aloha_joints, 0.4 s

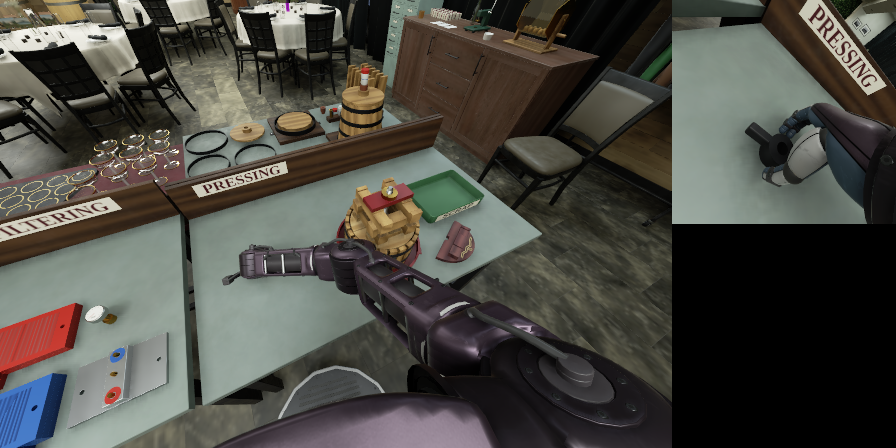R joints 53 -5 -93 56 20 -57 77, 523 134 781, -1 0 -100, 99 14 -1, 51, tips 13 7 104, 20 70 105, 5 72 105, -8 34 55, -18 33 50. Torso joints 732. Base. Head -14 52. Camera 124 -19 1447, 60 -15 -78, -25 -97 0
[0.933, -0.089, -1.628, 0.974, 0.356, -0.987, 1.340, 0.64, 0.013, 0.007, 0.104, 0.020, 0.070, 0.105, 0.005, 0.072, 0.105, -0.008, 0.034, 0.055, -0.018, 0.033, 0.050, 0.732, 0.000, 0.000, 0.000, -0.251, 0.901]

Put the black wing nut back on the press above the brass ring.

[0.925, -0.097, -1.630, 0.949, 0.349, -0.969, 1.341, 0.46, 0.013, 0.014, 0.104, 0.020, 0.063, 0.105, 0.005, 0.064, 0.105, -0.008, 0.034, 0.055, -0.018, 0.033, 0.050, 0.732, 0.000, 0.000, 0.000, -0.251, 0.901]
